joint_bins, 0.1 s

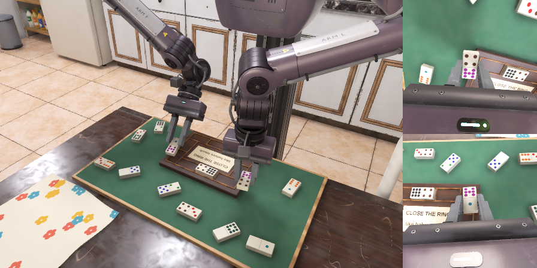R joints 87 30 -140 125 -18 -70 -35, 392 -101 833, 68 8 -73, 11 -99 -1, 27. L joints 81 35 -106 101 -70 -11 -15, 426 131 832, 0 1 -100, 18 -98 -1, 27. Torso joints 758. Base. Camera 948 323 1354, -69 -42 -58, -52 85 0

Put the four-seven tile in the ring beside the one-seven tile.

121 114 117 121 152 105 123 0 128 127 128 128 128 128 129 0 128 128 128 128
